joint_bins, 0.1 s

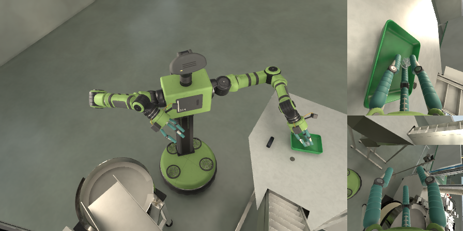R joints -13 118 57 125 -53 50 -62, 403 -114 225, 55 61 -57, 55 24 80, 60. L joints 76 94 -65 112 -123 68 143, 495 544 31, 66 39 -64, 55 33 77, 24. Torso joints 849. Camera 943 -189 1160, -57 6 -82, 20 98 -7

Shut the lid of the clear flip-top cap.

128 128 128 128 128 128 128 151 127 129 127 128 127 126 129 39 128
